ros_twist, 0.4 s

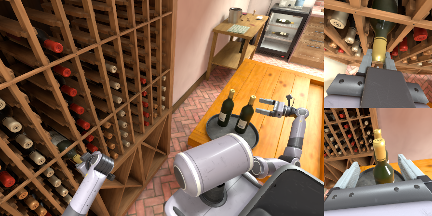R 229 -674 1044, 94 31 -15, 32 -95 3, 94. L 501 303 1068, 73 22 -64, 29 -96 -1, 30. Camera -59 330 1781, 58 -48 -66, -64 -77 0

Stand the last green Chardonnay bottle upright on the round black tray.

right_twist: {linear: {x: -0.015, y: 0.131, z: 0.180}, angular: {x: -0.26, y: -0.45, z: 0.33}}
right_gripper: {position: 0.094}
left_twist: {linear: {x: -0.156, y: -0.046, z: -0.002}, angular: {x: 0.00, y: 0.00, z: 0.00}}
left_gripper: {position: 0.018}
